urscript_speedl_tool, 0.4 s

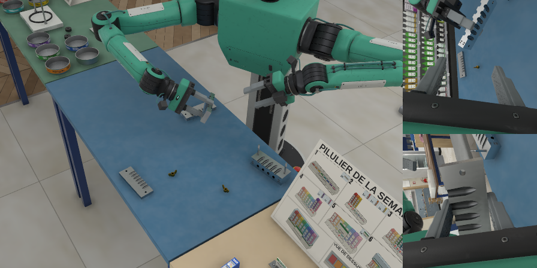R 31 1014 1233, 89 41 -19, -43 89 -13, 48. L 178 917 1174, -83 52 19, 55 83 10, 66. Camera 1187, 1 68 74, 100 -1 0

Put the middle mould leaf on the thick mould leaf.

speedl(in_tool([0.000, -0.067, -0.129, 0.87, -0.07, 1.48]), a=5) # right
rq_move(175) # right
speedl(in_tool([0.123, -0.063, 0.237, 0.85, 0.30, -0.46]), a=5) # left
rq_move(102) # left
